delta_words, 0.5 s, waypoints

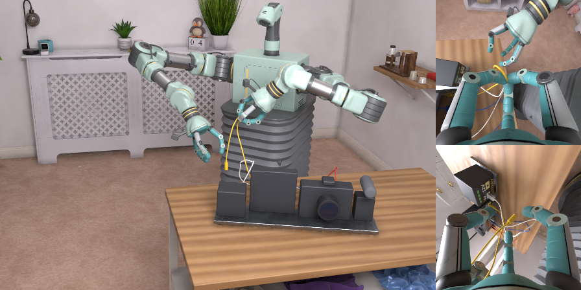R -9 714 1728, 47 74 -48, 36 33 87, 56, tips 0 -36 147, 32 18 146, -31 18 147. L 89 581 1733, -69 71 16, -38 -54 75, 0, tips 0 6 133, 5 -5 132, -7 -4 135. Base. Camera 854, 1 36 93, 100 -2 0

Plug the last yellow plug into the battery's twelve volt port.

R close 1t500500500i500500500m500500500 L right 0 open 15t500483486i480514479m524514474 B500500500
